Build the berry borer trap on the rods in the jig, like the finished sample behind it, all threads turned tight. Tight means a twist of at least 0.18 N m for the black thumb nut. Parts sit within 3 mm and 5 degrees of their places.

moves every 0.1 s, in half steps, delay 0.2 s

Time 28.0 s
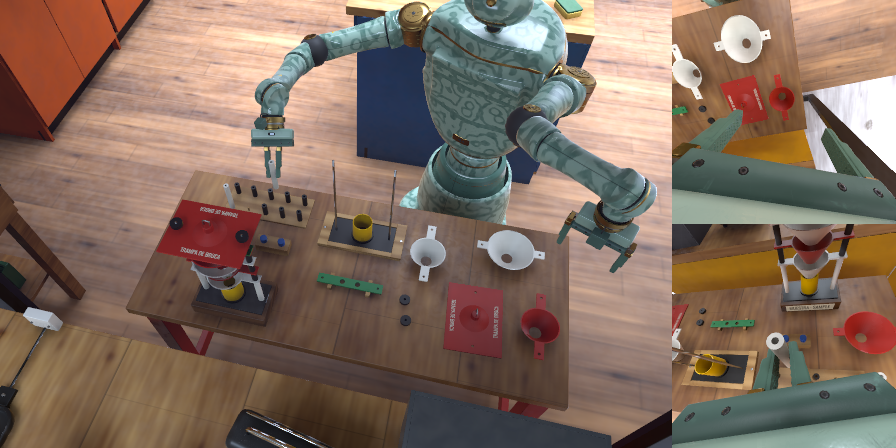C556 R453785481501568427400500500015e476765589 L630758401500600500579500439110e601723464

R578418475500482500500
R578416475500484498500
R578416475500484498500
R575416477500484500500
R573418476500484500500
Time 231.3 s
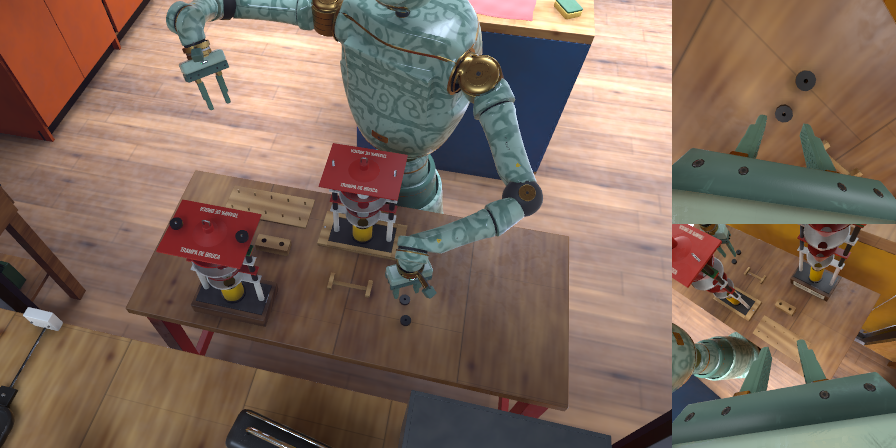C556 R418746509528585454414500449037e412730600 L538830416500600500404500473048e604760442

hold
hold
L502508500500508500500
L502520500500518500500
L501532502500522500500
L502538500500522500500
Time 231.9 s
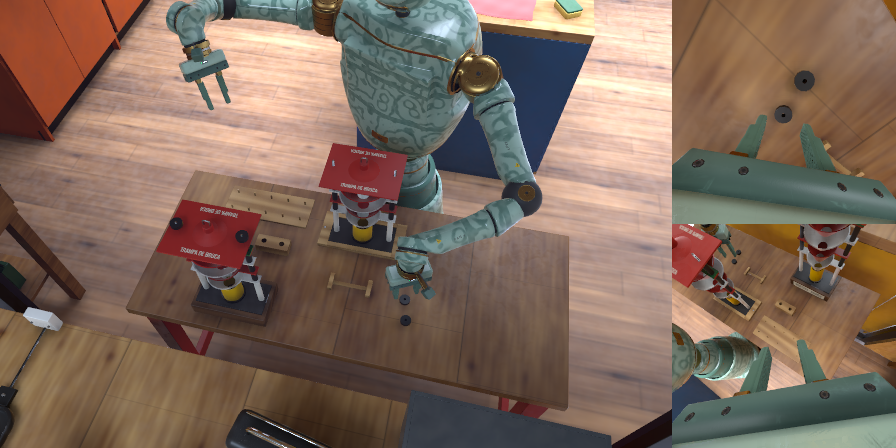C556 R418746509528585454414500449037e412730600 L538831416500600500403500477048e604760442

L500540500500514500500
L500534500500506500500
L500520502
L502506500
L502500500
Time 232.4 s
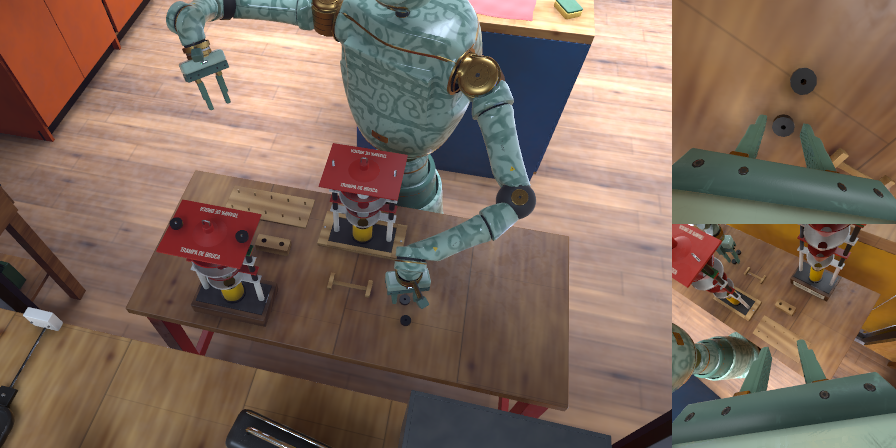C556 R418746508528585454414500449037e412730600 L538841416500600500401500490048e601764444

hold
L500498500500500500474
hold
hold
hold
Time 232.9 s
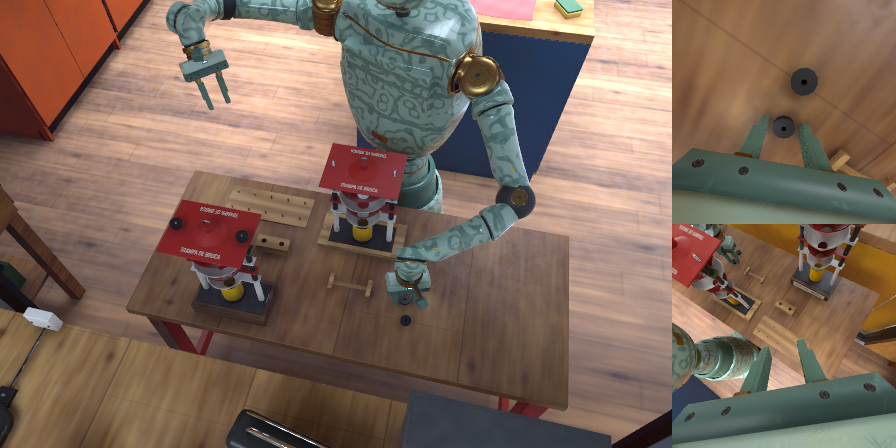C556 R418746509528585454414500449037e412730600 L538841416500600500401500490029e601765444

hold
L500484502500500500491
L500472502
L502478500
L502490500
hold
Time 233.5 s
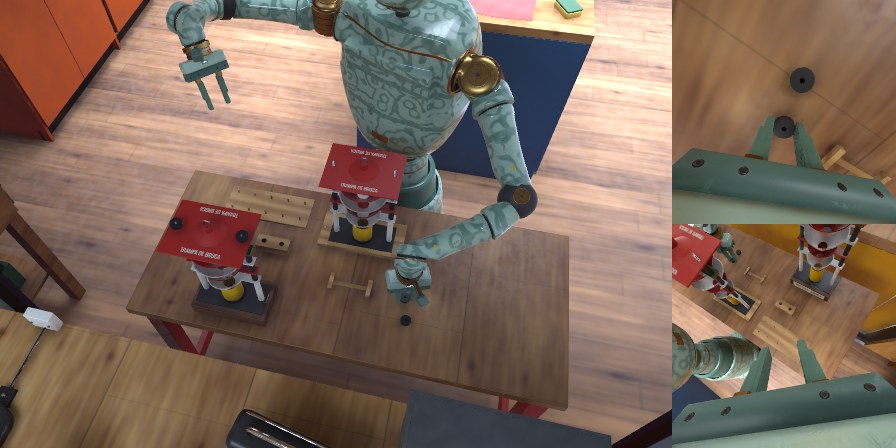C556 R418746509528585454414500449037e412730600 L538837416500600500401500490028e602764443

hold
hold
R501488502e500494498 L500488500e501494502
R501470502e502480499 L500470500e500482508
R503454503e505464497 L500454500498500501500e500468510
R503444503e505456497 L500446502e500462510
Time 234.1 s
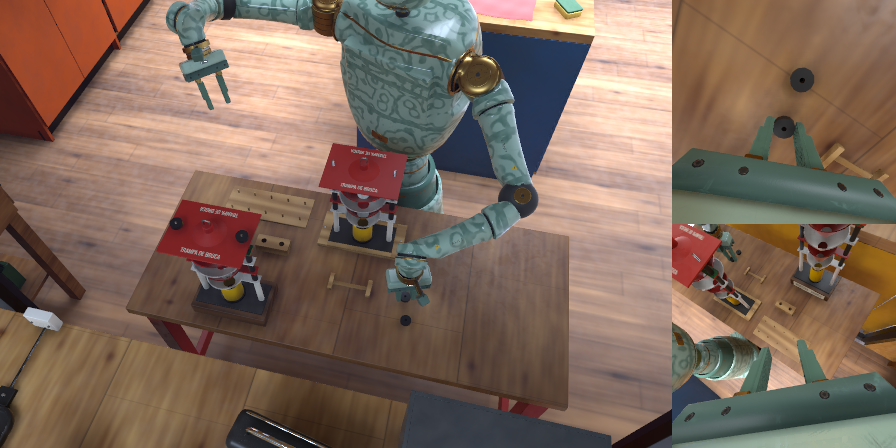C556 R418745509528585454414500449037e412729600 L538836416500600500401500490028e602763443

R501452502e505460497 L501452502500500500500e498464510
R498460500e506462499 L500460500e496466509
R499464498e506462499 L500462500e496468509
R500468500e506464499 L501468502e495472511
R500482500e505474503 L502482500e493480511
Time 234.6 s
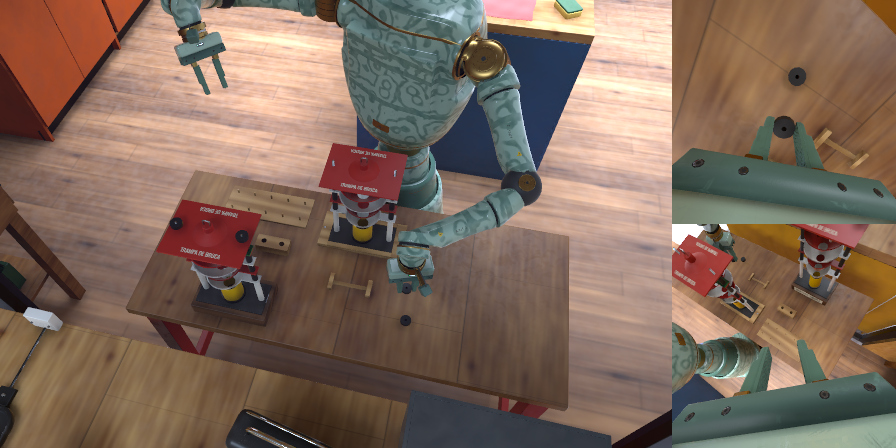C556 R418732509528584454414500449037e413719599 L538823416500600500401500490028e602753446

L500496500e494494507
hold
hold
L500496500500500500500
hold
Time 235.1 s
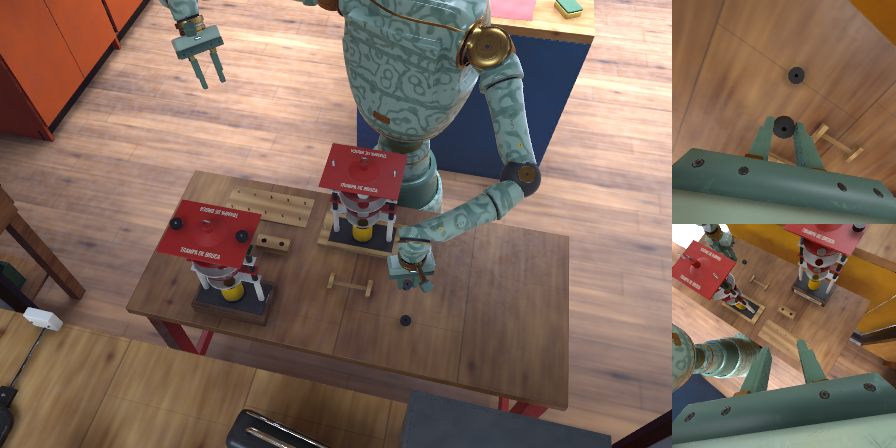C556 R418728509528585454414501449037e414713599 L538820416500600500401500490028e601749448

R500498502 L500482500
L496458499
L490430498500498500500
L488410499500496500500
L487400501502496499500
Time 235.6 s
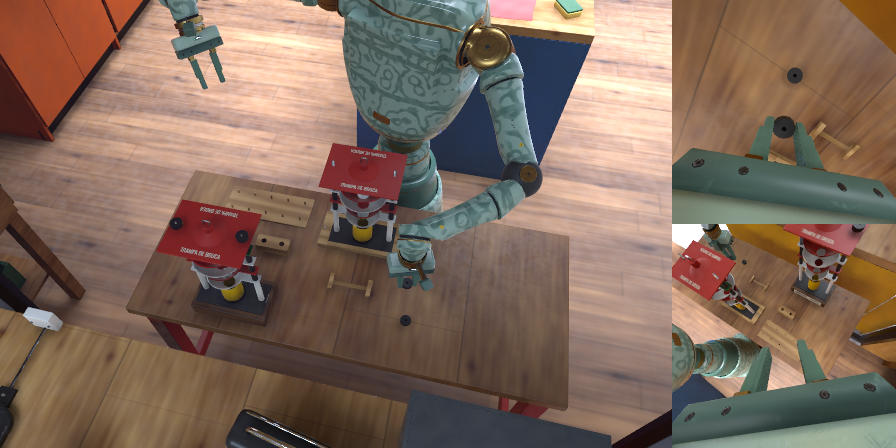C556 R418728509528585454414500449037e414713599 L537815416500600500401500490028e602748447

L485396503502496499500
L484396506
L483396512500496500500
L483398521500494500500
L482402531502494500500
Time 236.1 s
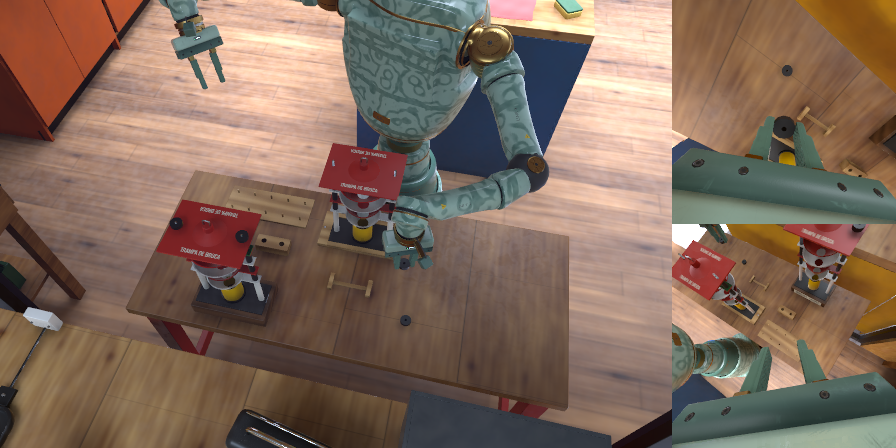C556 R418728509528585454414500449037e414713599 L533789416500600500401500486028e601736443

L481410545502494499500
L481418561502494499500
L486432577500492500500
L489450590500492500500
L492468601502494500500
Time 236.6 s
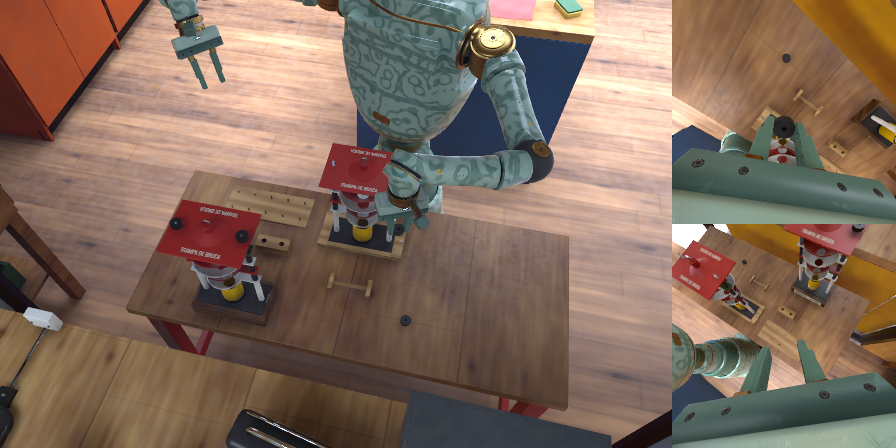C556 R418728509528585454414500449037e414713599 L529764426500600500402500481028e599723439

L495482606504494499500
L497490606502494499500
L499496607502494500500
L501498593502496500500
L501500572
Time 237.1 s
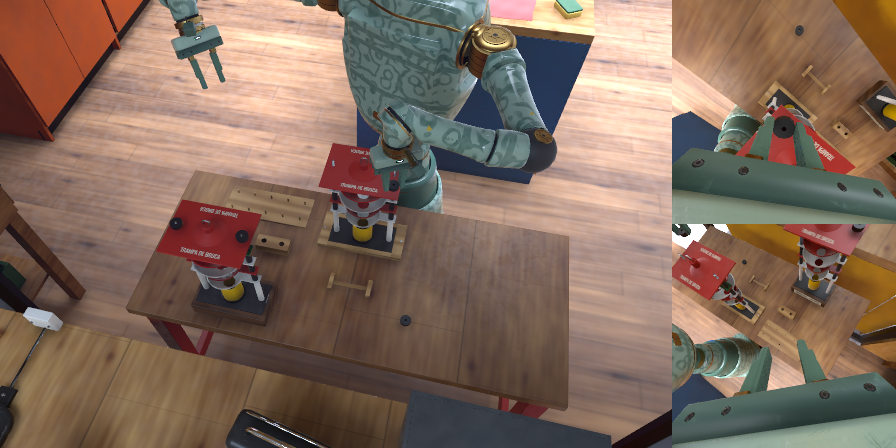C556 R418728509528585454414500449037e414713599 L527756452500600499403500475028e597714439

L501500546502498499500
L501502521
hold
hold
L500498500
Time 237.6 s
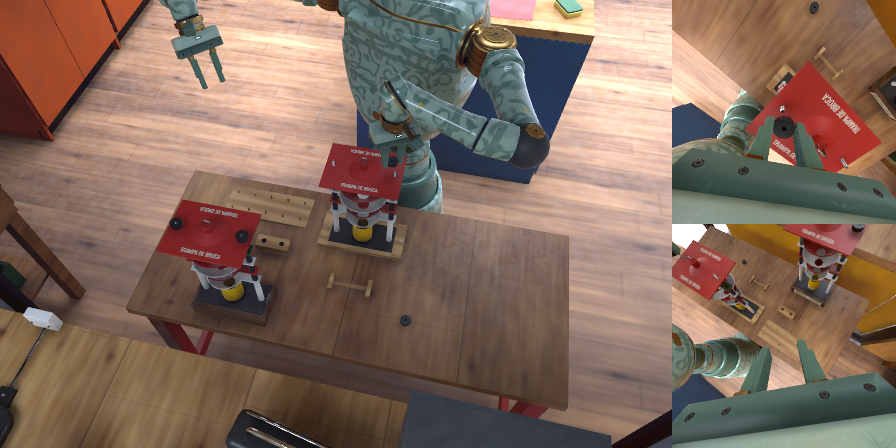C556 R418728509528585454414500449037e414713599 L527756468501600500404500472028e593711438

L506498493
L511500486
L513504487
L509508490
L503510495
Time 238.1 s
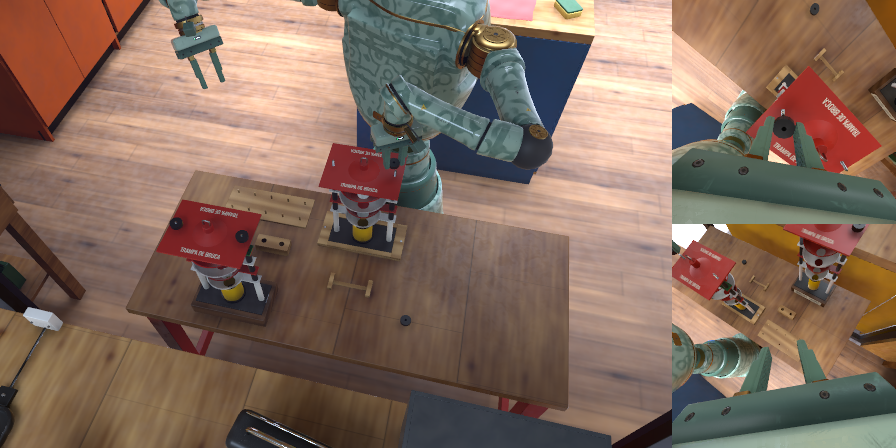C556 R418728509528584454414500449037e414713599 L529756466500600500404500472028e595712438

L500510498
L502512500
L501514502
L501510502
hold
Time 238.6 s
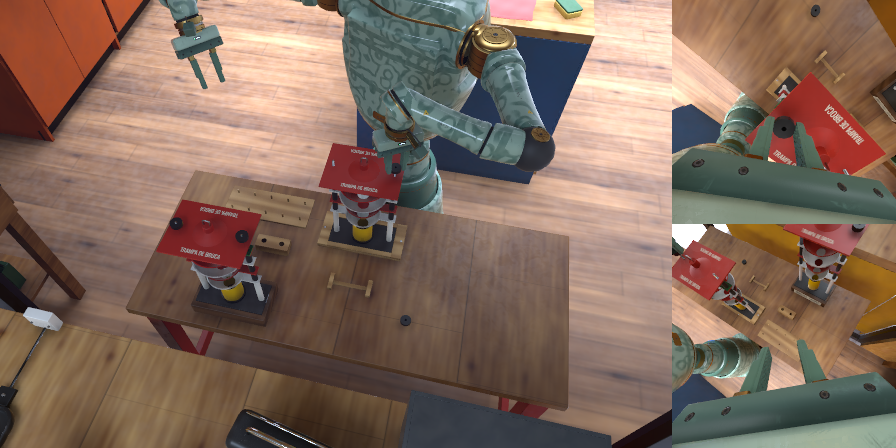C556 R418728509528585454414500449037e414713599 L530759465501600500404501472028e596714439

hold
hold
L500508500
L500516500500506500500
L500512500500542500500
L500504500500578502500e498532501
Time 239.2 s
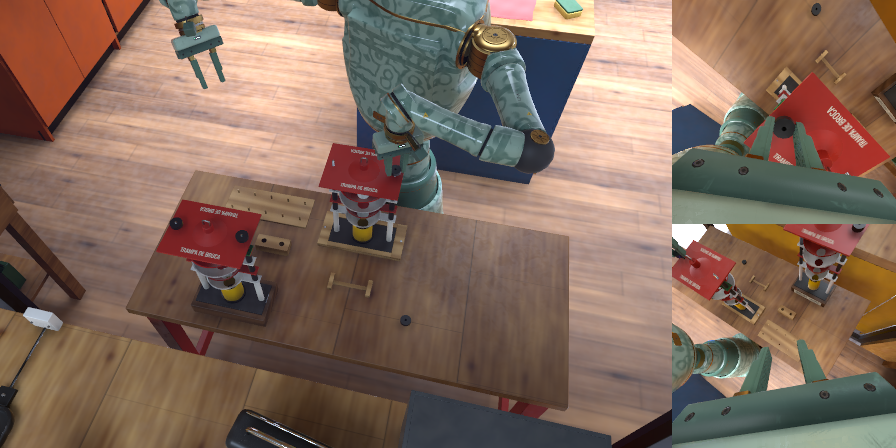C556 R418728509528585454414500449037e414713599 L530761465501600500404501473027e596715439

L500500502502596500500
L500500500502600500500
L500500502501602502500
L500500502500602502500
L500500502502600500500e493534504
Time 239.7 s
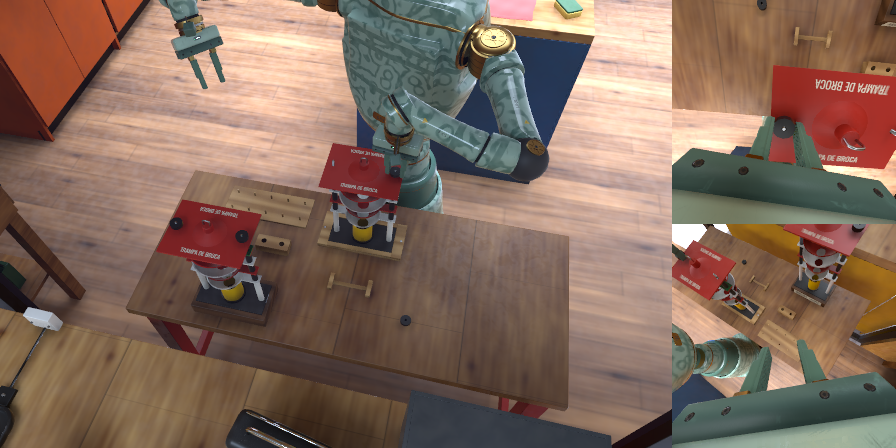C556 R418728509528585454414500449037e414713599 L530762465501600500411500546027e596722439

L500500500502600500500
L500500500501600502500e499518504
L500502502501600502500e500506502
L500500502501600502500e502500500
L500500502502600500500e502498500
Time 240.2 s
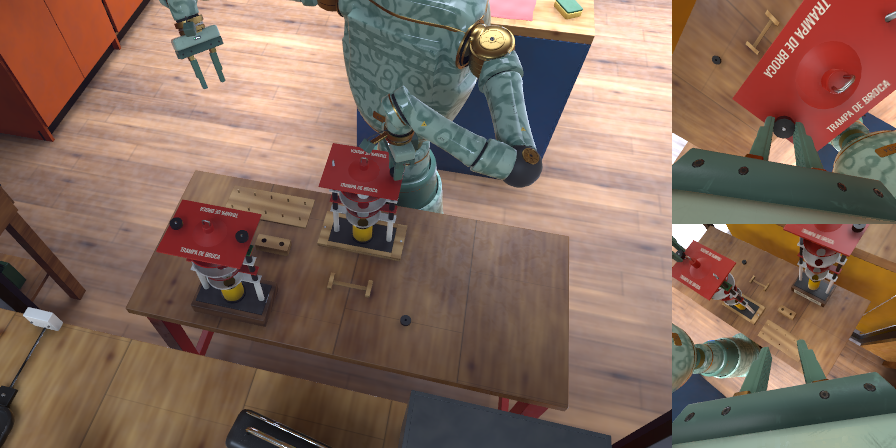C556 R418728509528584454414500449037e414713599 L530762465500600500484500599027e594728440

L500500502502602500500
L500500502502594500500
L500500500502558500500
L500500500502522500500
hold
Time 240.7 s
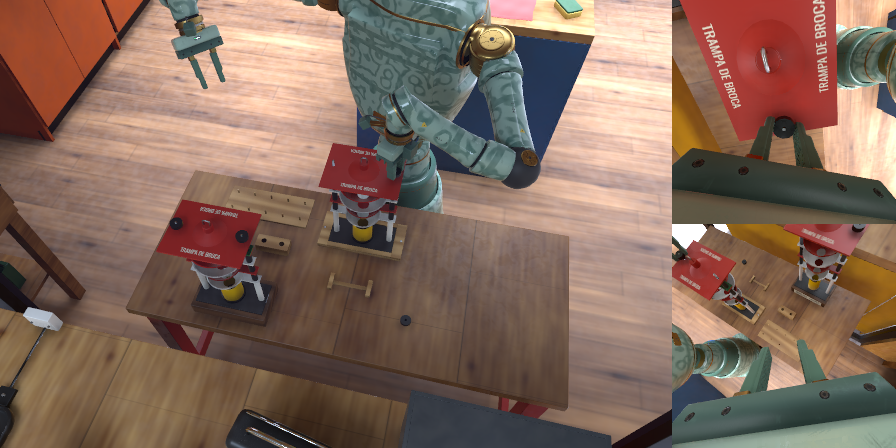C556 R418728509528585454414500449037e414713599 L530762465500600500566500575027e594730440

hold
L500500502502500500513
hold
hold
L500500500500500500500
L500500500500492500500
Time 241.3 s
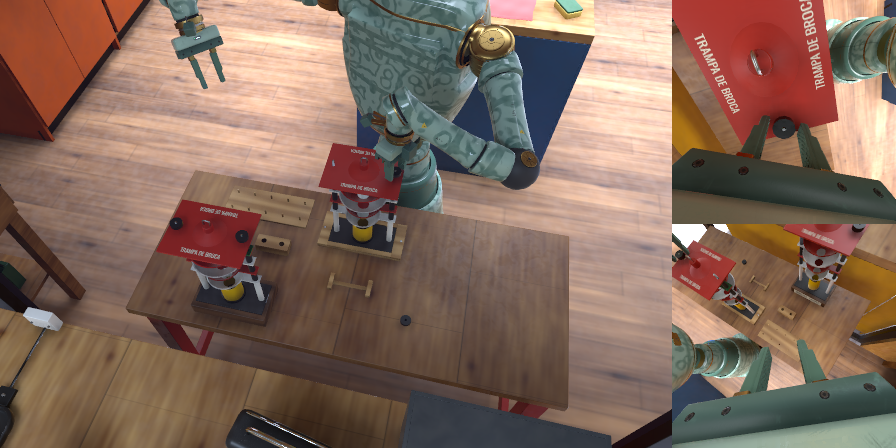C556 R418728509528585454414500449037e414713599 L530762465500600500569500572040e594731440

L500500500500456500500
L502498500500416500500
L502498500498398500500
L500498500498394500500
L500498500500394500500
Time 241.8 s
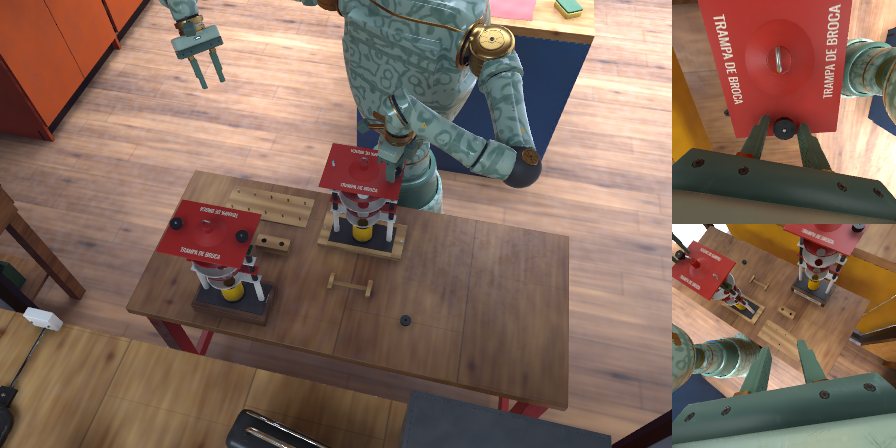C556 R418728509528585454414500449037e414713599 L530763465500600500543500590040e595728440

L500498500500394500500
L502500500500396500500
L501500502500394500500
L500498502500394500500e502478499
L500498500500396500500
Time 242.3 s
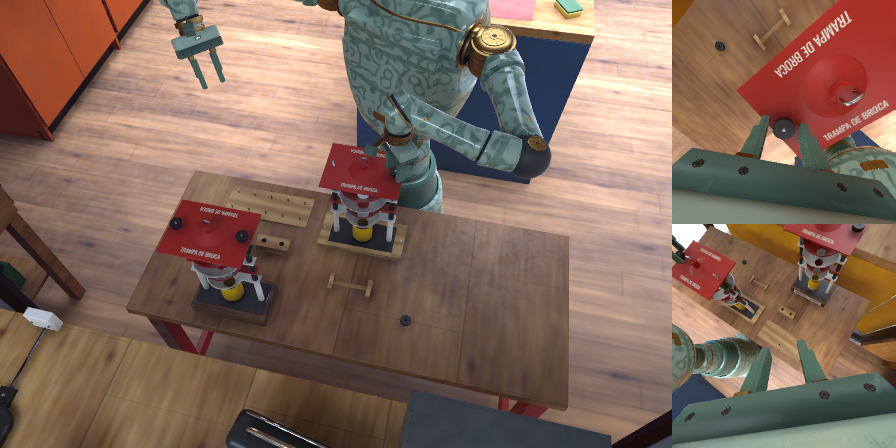C556 R418728509528585454414500449037e414713599 L530763465500600500448500586040e596719439

L502498500500396500500
L502498500500394500500
L500498500500394500500
L500500500500394498500
L500500502500394498500
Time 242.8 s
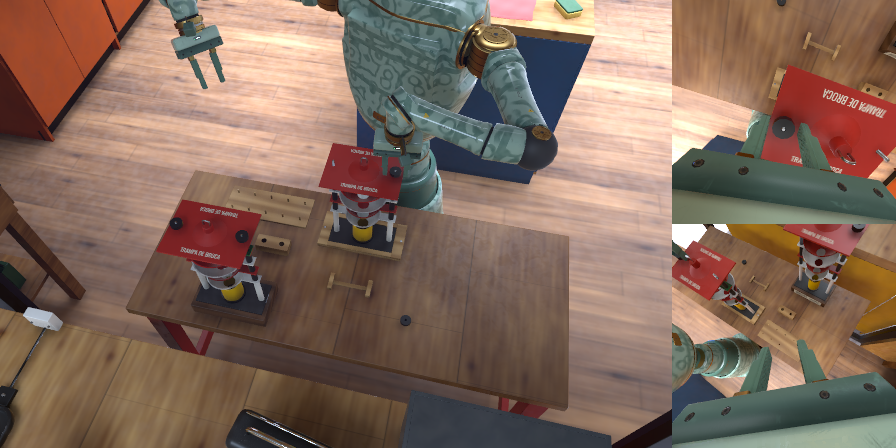C556 R418728509528585454414500449037e414713599 L530762465500600500400500504040e597712439

L500498502498394500500
L502498500498394500500
L502498500500394500500
L502500500500396500500
L500500500500394500500
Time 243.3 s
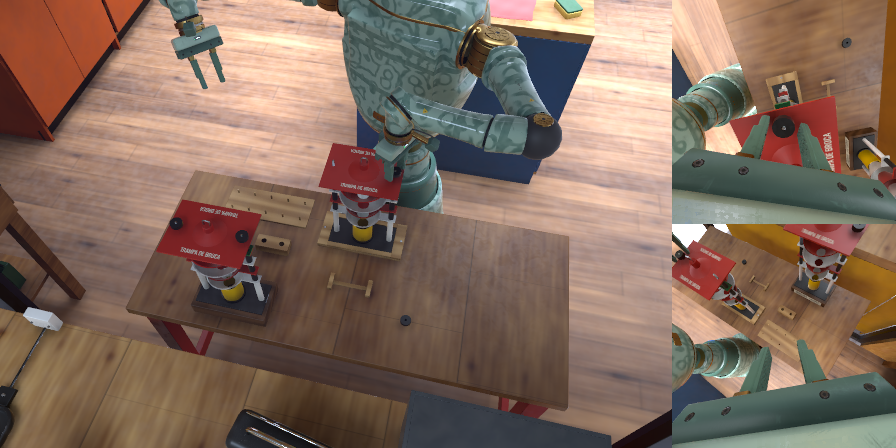C556 R418728509528585454414500449037e414713599 L530762465500600500442500419040e597704439

L500498500500394500500
L500498502500394500500
L501498502500394500500
L502498500500394500500
L502500500500394500500
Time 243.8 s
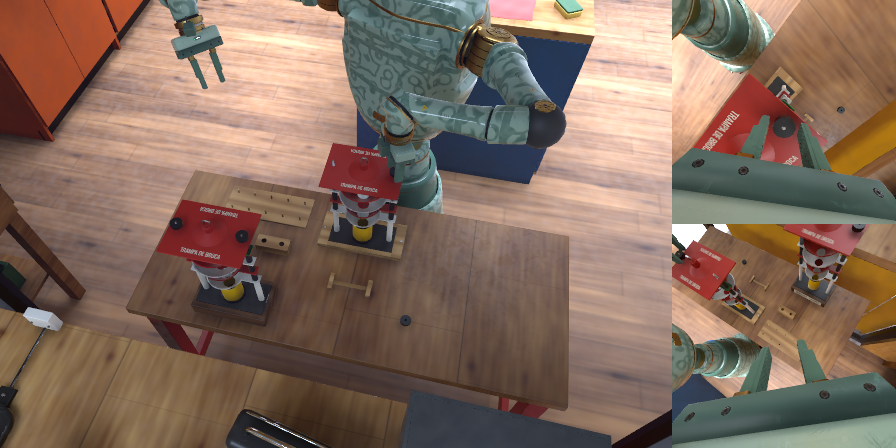C556 R418728509528585454414500449037e414713599 L530762465500600500536500407040e597697440

L500500500500394500500
L500498502500396500500
L500498502500396500500
L502500500500394500500
L502498500500402500500e498478508
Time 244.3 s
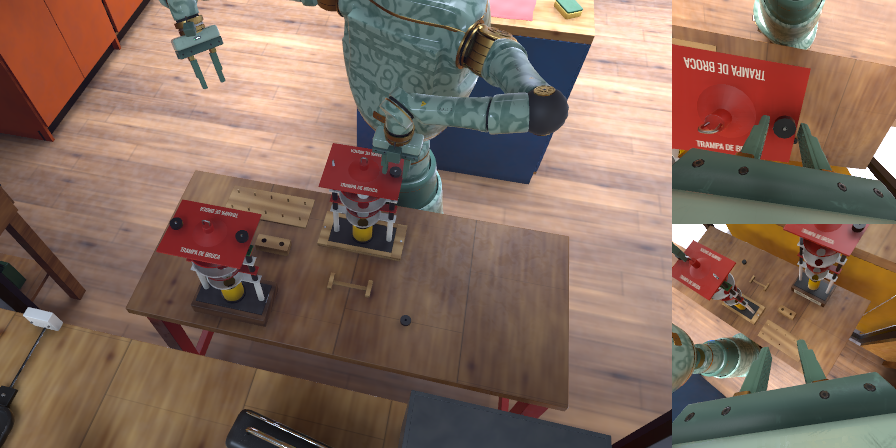C556 R418728509528585454414500449037e414713599 L530762465501600500598499479040e596689442

L500498500500438500500
L500500500500478500500
hold
hold
hold
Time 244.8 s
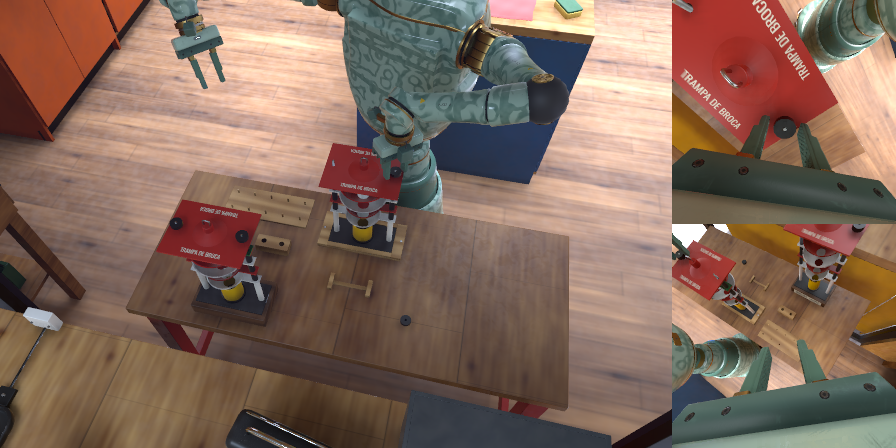C556 R418728509528585454414500449037e414713599 L530762465501600500590499544040e595684444

hold
L501498502500544500482
L502498500500588500500
L502500500500606500500
L500500500500606500500
L500500500500606500500
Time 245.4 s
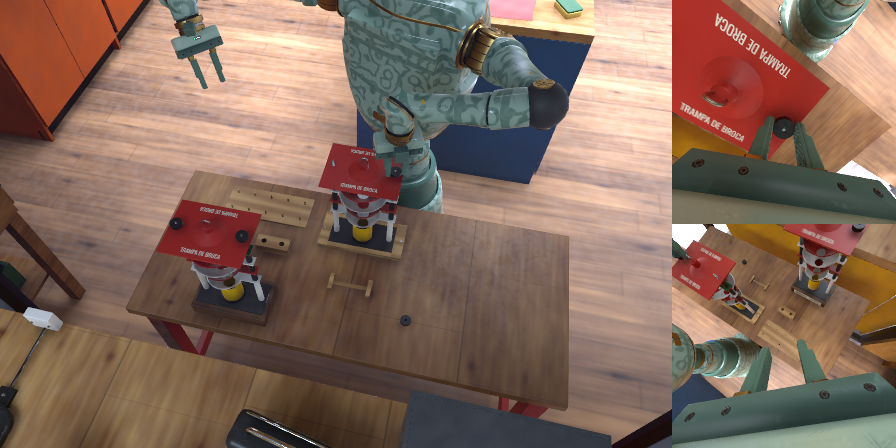C556 R418728509528585454414500449037e414713599 L530762465501600500600499504029e596687443

L500500500502608500500
L500500500502606500490
L500500500500606500500
L500500500500608502500
L500500500501608502500
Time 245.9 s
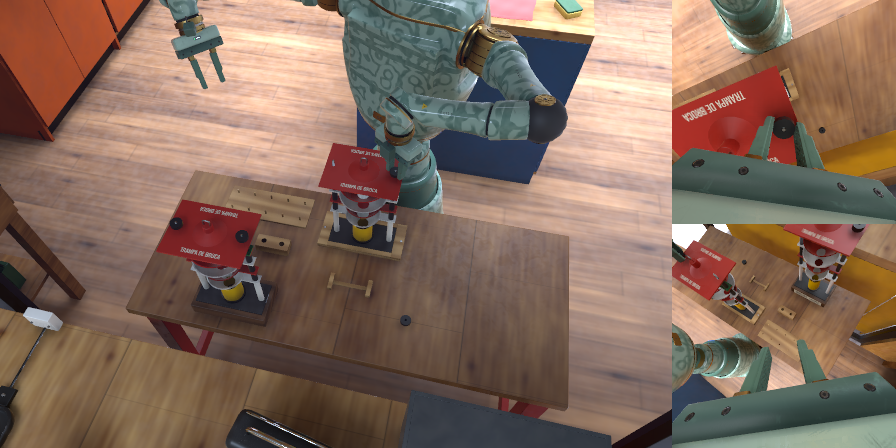C556 R418728509528585454414500449037e414713599 L530762465501600500558499419029e597694441

L500500500502606500500
L500500502502606500500
L500500502501606502500
L500500502501606502500
L500500502502606500500
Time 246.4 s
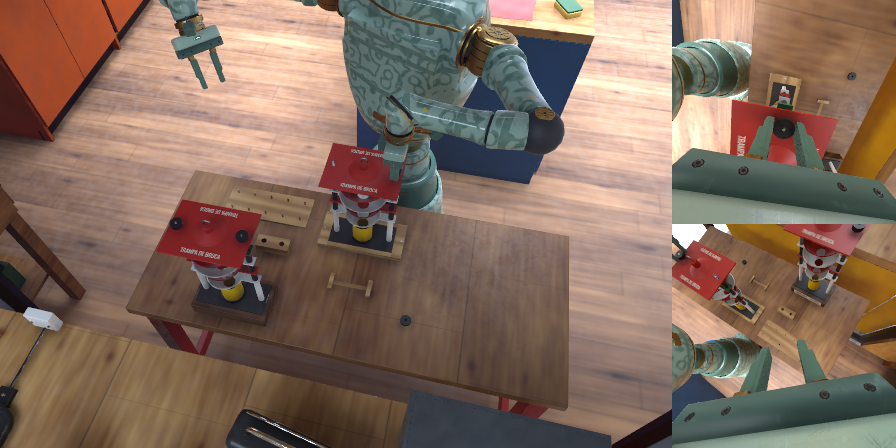C556 R418728509528585454414500449037e414713599 L530762465501600500463500407029e597702440

L500500502500608500500
L500500502500608500500
L500500502500606500500
L500500502502606500500
L500500502502606500500
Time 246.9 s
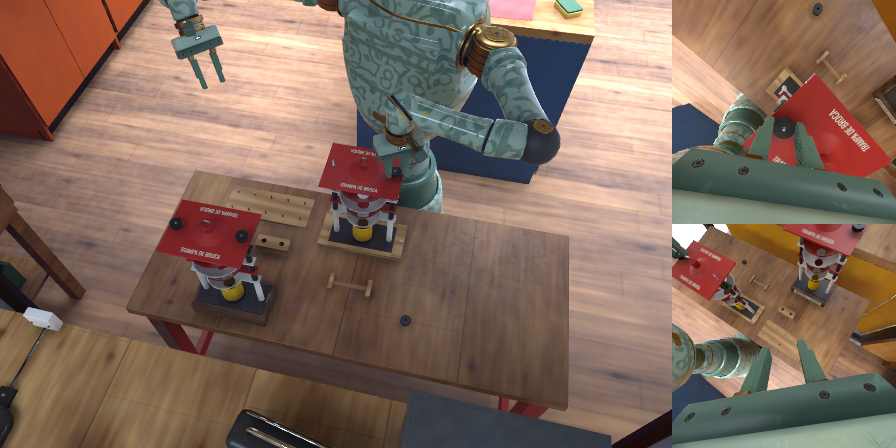C556 R418728509528585454414500449037e414713599 L530762465500600500402500480029e597709439

L501500502500608500500e498536500
L502500500500608500500
L500500500500606500500
L500500500500606500500
L500500500501606502500
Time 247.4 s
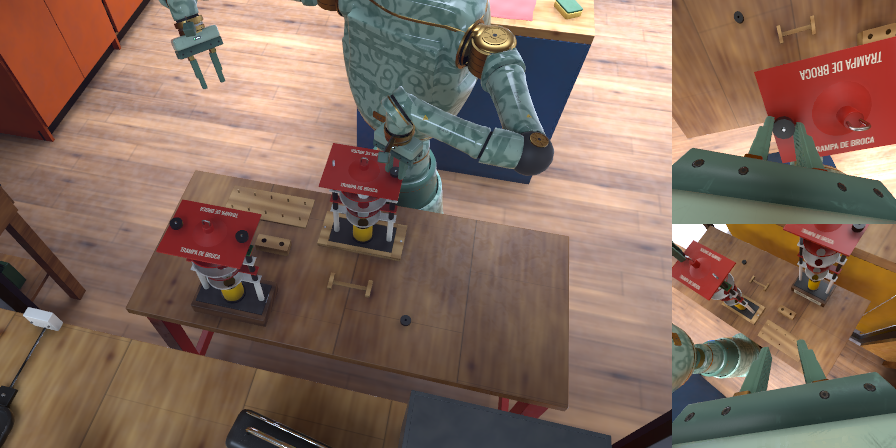C556 R418728509528584454414500449037e414713599 L530762465501600500431500572029e597717439

L502500500502606500500
L501500502500606500500
L501500502500608500500
L502500500502606500500e493538504
L500500500502606500500
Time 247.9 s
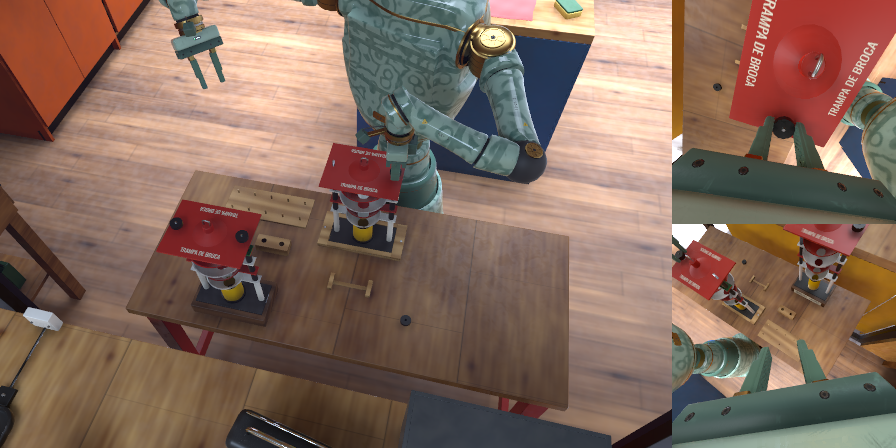C556 R418728509528585454414500449037e414713599 L530762465500600500522500598029e595724439

L500500500500606500500
L500500500500600500500
L500500500500562500500
hold
hold
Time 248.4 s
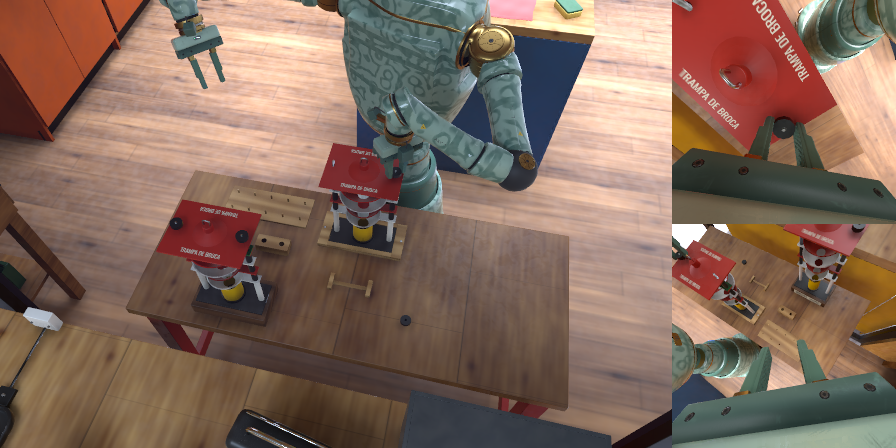C556 R418728509528584454414500449037e414713599 L530762465500600500592500540028e593733441

L500500500500500500500
hold
L500500500500500500512
hold
hold
hold
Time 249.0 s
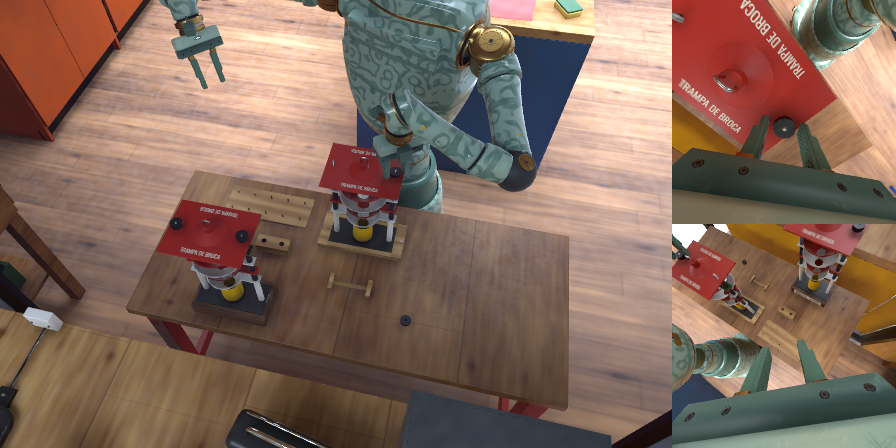C556 R418728509528585454414500449037e414713599 L530762465500600500593500536040e593734441

L502498500500492500500
L502498500500456500500
L500500500500416500500e507482497
L500500502500398500500
L501498502500394500500
L502498500500394500500
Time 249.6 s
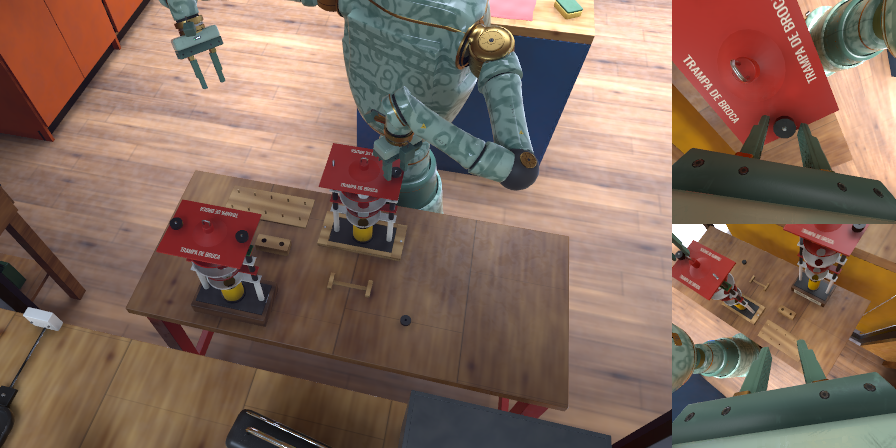C556 R418728509528585454414500449037e414713599 L530762465500600500577500564040e594731440

L500498500500394500500
L500500500500394500500
L502500500498392500500
L501498502498392500500e505476497
L500498502500394500500
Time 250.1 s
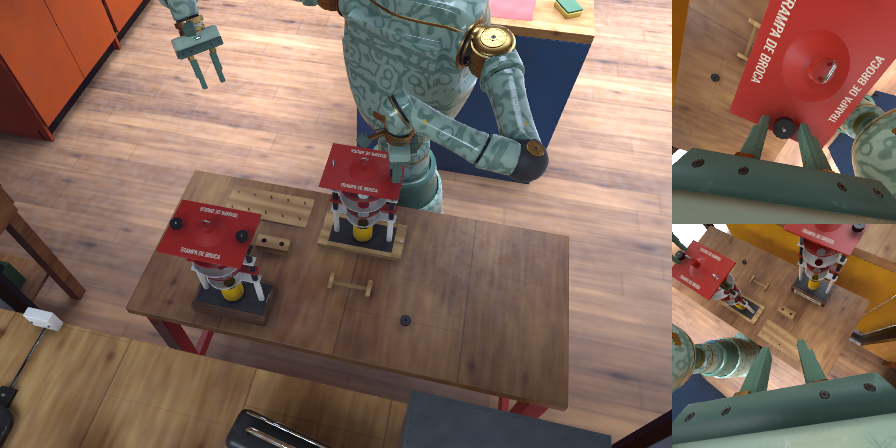C556 R418728509528585454414500449037e414713599 L530763465500600500489500599040e596722439

L500500500500396500500
L500498500500394500500
L502498500500394500500
L502498500500394500500
L502500500500394500500
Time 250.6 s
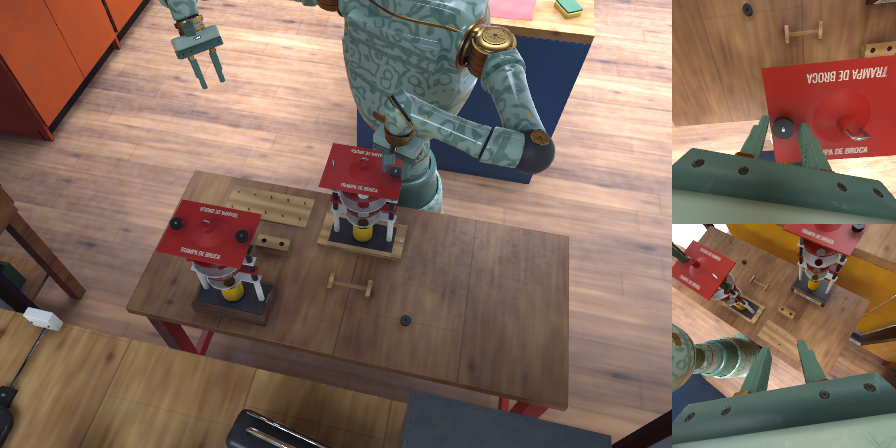C556 R418728509528585454414500449037e414713599 L530763465500600500411500545040e597715439

L500500500500392498500
L500498500500394498500
L500498502498394500500
L501500502498394500500
L502500500500394500500
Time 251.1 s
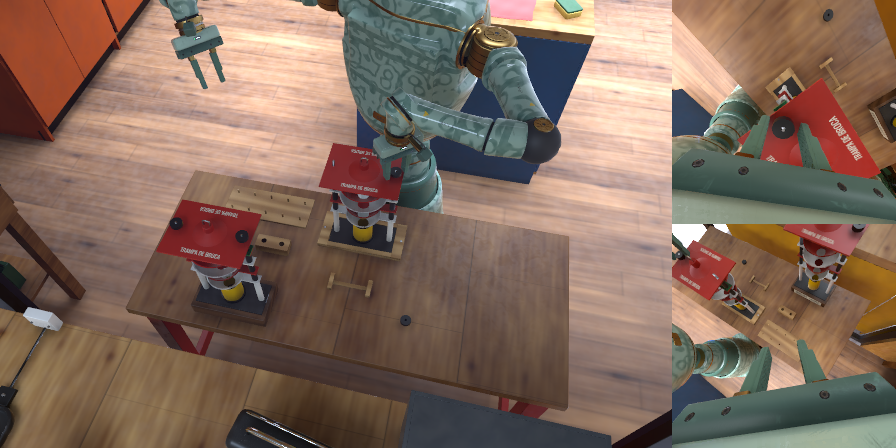C556 R418728509528585454414500449037e414713599 L530763465500600500414501449040e598707439

L500498500500394500500
L500498500500394500500
L500498500500392500500
L502498500500394500500
L501500502500394500500
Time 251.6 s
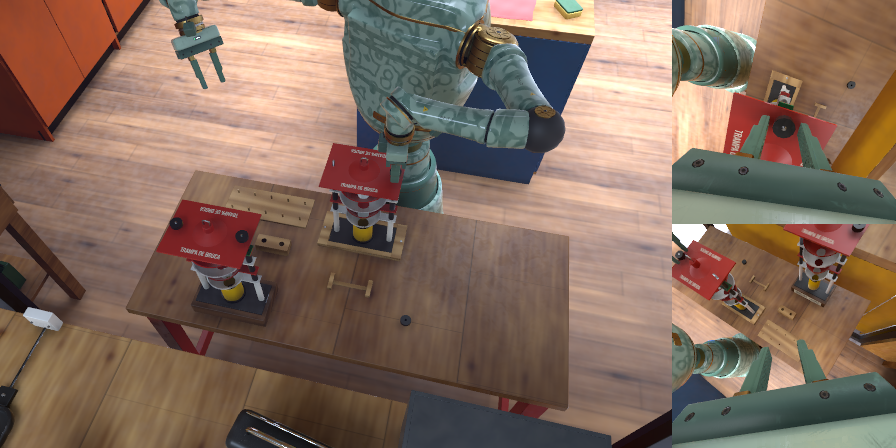C556 R418728509528585454414500449037e414713599 L530763465500600500496500400040e597700440

L501500502500394500500
L500498500500392500500
L500498500500394500500
L500500502500394500500
L501500502500394500500
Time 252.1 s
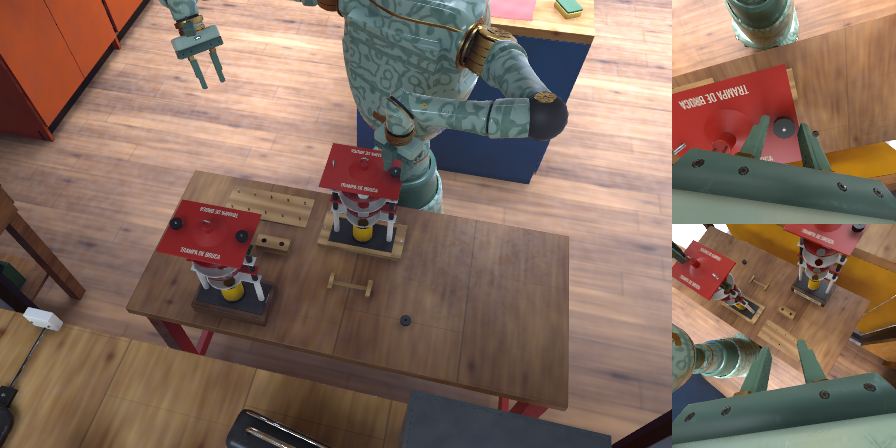C556 R418728509528585454414500449037e414713599 L530763465500600500582500442040e597692442

L502498500500394500500
L500498500500402500500e496478507
L500498500500438500500
L500500500500478500500
hold
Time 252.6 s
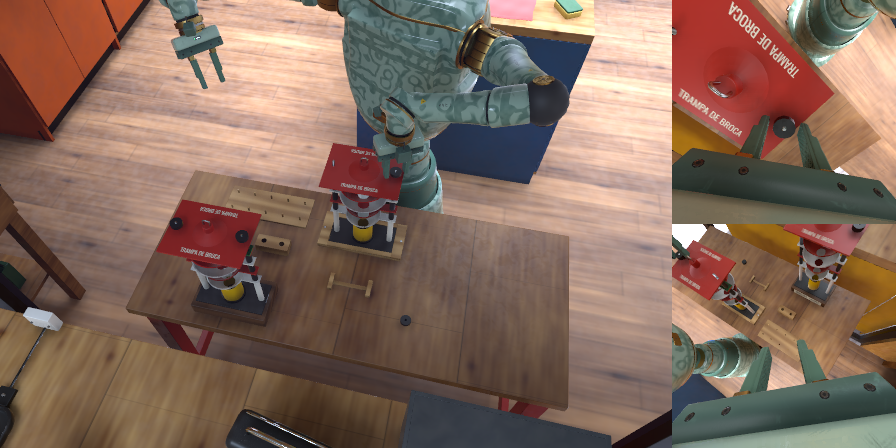C556 R418728509528585454414500449037e414713599 L530763465501600500594499535040e595685444

hold
L502498500500544500482
L502498500500588500500
L502500500500606500500
L500500500500608500500
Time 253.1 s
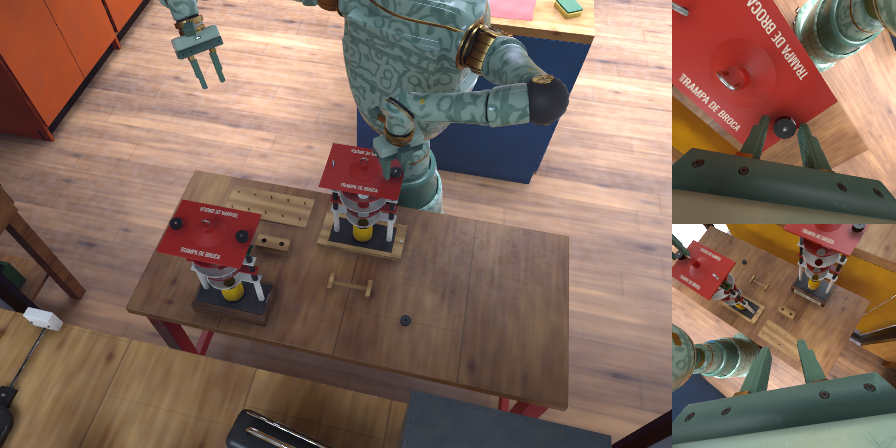C556 R418728509528585454414500449037e414713599 L530763465501600500594499533035e596685444

L500500500502606500500
L500500500502606500492
L500500500500608500500
L500500502500606500500
L500500502502606500500
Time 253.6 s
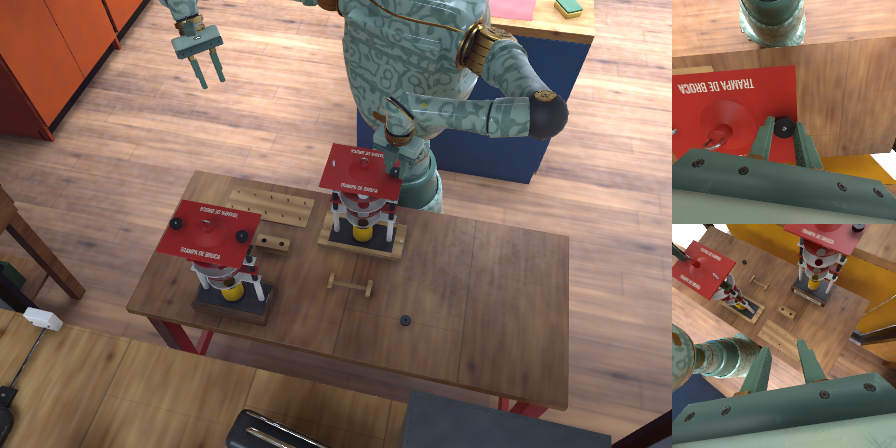C556 R418728509528585454414500449037e414713599 L530763465501600500579499439027e597693441

L500500500502606500500
L500500502502606500500
L500500502502606500500
L500500502502608500500
L500500502502608500500
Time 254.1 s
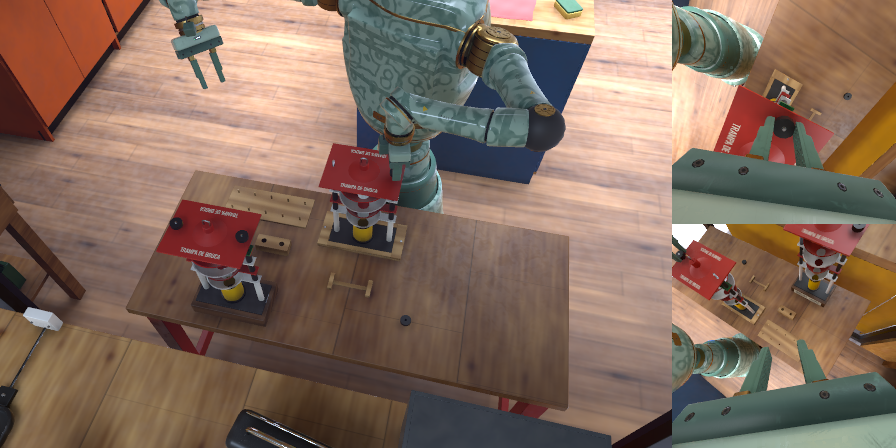C556 R418728509528585454414500449037e414713599 L530763465501600500492500400027e597700440

L500500502502608500500
L500500500502606500500
L500500500502606500500
L500500502502606500500
L501500502502606500500
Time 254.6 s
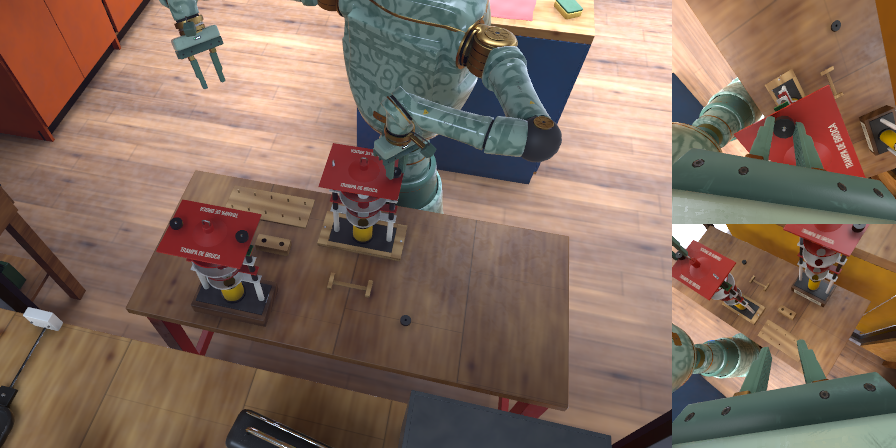C556 R418728509528585454414500449037e414713599 L530763465500600499412500452027e597707439

L500500502502608500500
L500500502502608500500
L500500502502606500500e498536500
L500500502500606500500
L500500500500608500500
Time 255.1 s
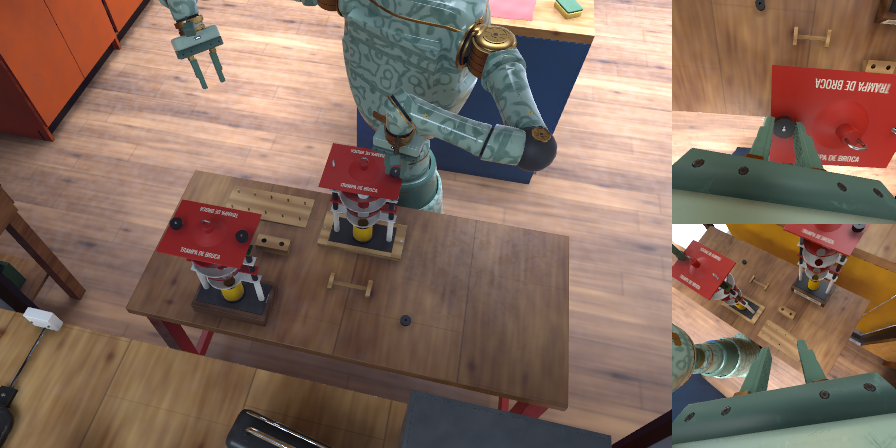C556 R418728509528585454414500449037e414713599 L530763465500600500412500548027e597714439

L500500500502606500500
L500500502502606500500
L501500502502606500500
L500500502502606500500
L500500500502606500500e490538506
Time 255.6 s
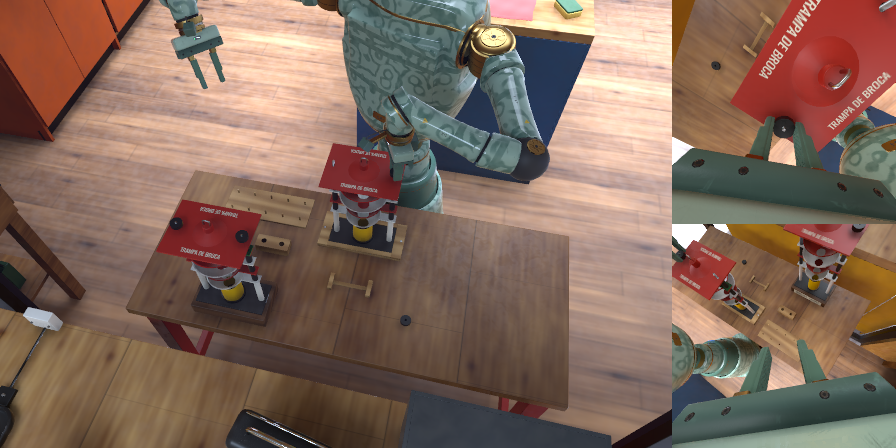C556 R418728509528585454414500449037e414713599 L530763465501600500493500600027e596722439

L500500500502606500500
L500500502502606500500
L501500502502600500500
L501500502502562500500
hold
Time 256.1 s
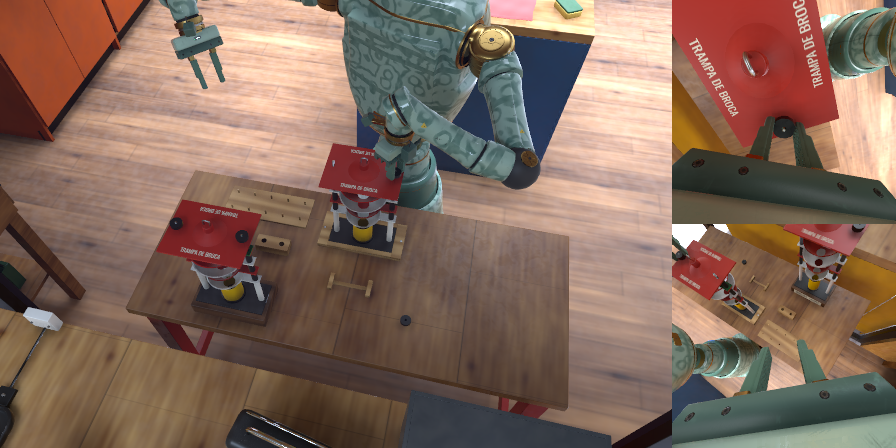C556 R418728509528585454414500449037e414713599 L530763465500600499580500561027e594731440

hold
hold
L500500500502500500513
hold
L500500500500500500500
